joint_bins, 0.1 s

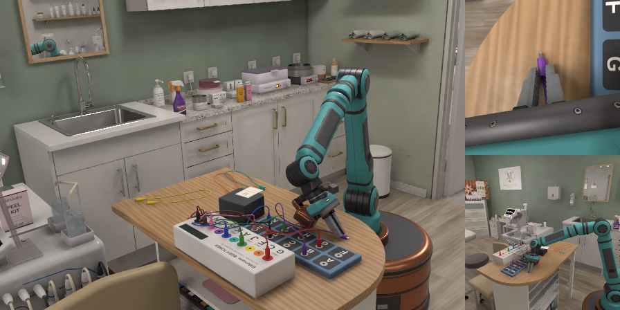R joints -15 12 103 40 65 80, 710 306 16, -7 59 -81, 99 12 0, 12. Base. Camera 1858 1048 740, -65 -69 -32, -71 70 -6

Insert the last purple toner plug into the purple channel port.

128 127 125 127 131 131 0 128 128 128
